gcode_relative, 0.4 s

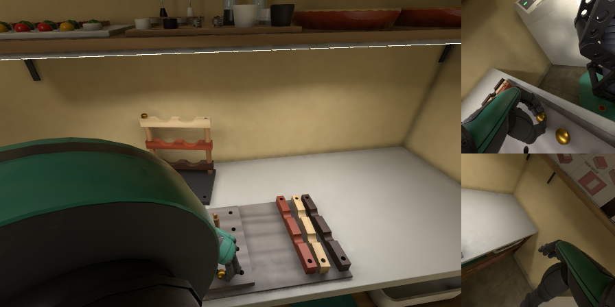R 464 -92 423, 0 0 -100, 100 0 0, 96, tips 15 -12 123, 21 106 124, 4 106 125, -13 107 122, -28 104 102. L 206 349 40, 2 -2 -100, -54 84 -2, 16, tips 16 -32 123, 23 -63 125, 6 -62 124, -10 -40 60, -21 -40 55. Base. Head 56 33. Camera 57 74 616, 47 69 -55, 82 -57 -1

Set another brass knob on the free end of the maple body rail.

T2 G91 G1 X-0.4 Y0.3 Z16.0 A0.0 B0.0 C0.0 S0.1
T2 M100 (thumb) 0.1 -2.3 0.1
T2 M100 (index) 0.5 1.2 -0.2
T2 M100 (middle) -0.1 3.4 -0.3
T2 M100 (ring) 0.1 -0.5 -1.5
T2 M100 (little) -0.4 -1.2 -2.3
